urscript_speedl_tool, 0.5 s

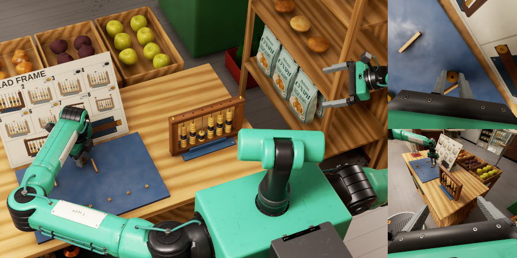R 425 1229 1244, -84 50 22, 11 -25 96, 110. L -343 1551 1208, 0 100 0, 39 0 92, 26. Base. Camera 1588, 2 75 66, 100 -2 0

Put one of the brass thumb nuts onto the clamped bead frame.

speedl(in_tool([0.000, 0.000, 0.000, 0.00, 0.00, 0.00]), a=5) # right
rq_move(0) # right
speedl(in_tool([-0.097, 0.124, -0.127, 0.00, 0.00, -0.25]), a=5) # left
rq_move(254) # left
set_base([0.000, 0.000, 0.000])
